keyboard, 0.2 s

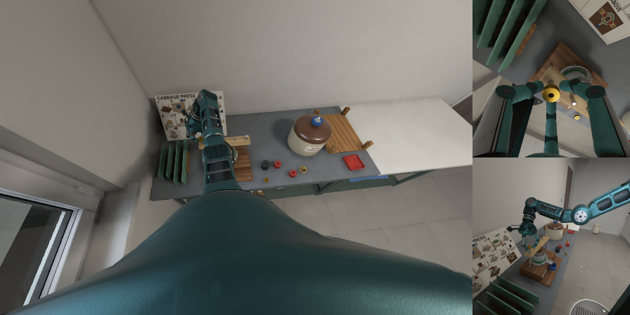R -183 661 492, 0 100 0, 97 0 26, 32, tips 0 -23 152, 21 12 152, -21 12 152. Base. Camera 913, 0 87 50, 100 0 0

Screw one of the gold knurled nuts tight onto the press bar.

> q14 x7 thumb 0 3 0 index -2 -2 0 middle 2 -1 0
